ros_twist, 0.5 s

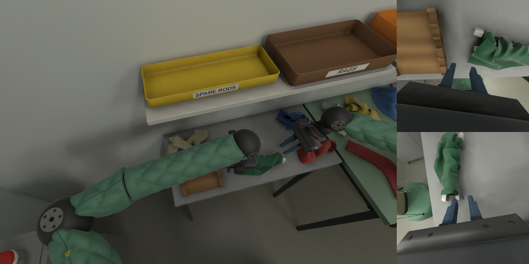R 684 -196 45, 0 57 -82, 100 0 0, 24. L 639 39 57, 0 1 -100, -24 -97 -1, 34. Base. Camera 417 211 748, 52 -9 -85, -21 -98 -3

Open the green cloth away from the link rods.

right_twist: {linear: {x: 0.001, y: -0.001, z: 0.002}, angular: {x: 0.00, y: 0.00, z: 0.00}}
right_gripper: {position: 0.018}
left_twist: {linear: {x: 0.006, y: -0.057, z: -0.039}, angular: {x: 0.00, y: 0.00, z: 0.00}}
left_gripper: {position: 0.034}
cmd_vel: {linear: {x: 0.000, y: 0.000}, angular: {z: 0.000}}
